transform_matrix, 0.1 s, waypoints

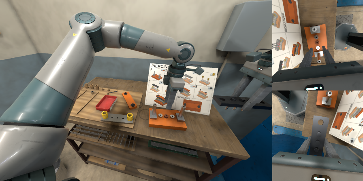R 590 -282 197, 0 0 -100, 97 25 0, 56. L 540 8 134, -1 0 -100, -97 -26 1, 42. Base. Head 22 33. Camera 139 32 463, 77 31 -55, 37 -93 0
right matrix: -0.252 0.968 0.000 0.590 0.968 0.252 0.001 -0.282 0.001 0.001 -1.000 0.197; gripper: 0.056
left matrix: 0.256 -0.967 -0.007 0.540 -0.967 -0.256 0.004 0.008 -0.006 0.006 -1.000 0.134; gripper: 0.042
base: 0.000 0.000 0.000
head: 0.375 0.583

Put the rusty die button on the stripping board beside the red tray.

right matrix: -0.259 0.966 -0.002 0.589 0.966 0.259 -0.004 -0.281 -0.003 -0.003 -1.000 0.201; gripper: 0.046
left matrix: 0.248 -0.969 -0.001 0.544 -0.969 -0.248 0.000 0.000 -0.001 0.000 -1.000 0.079
head: 0.373 0.584
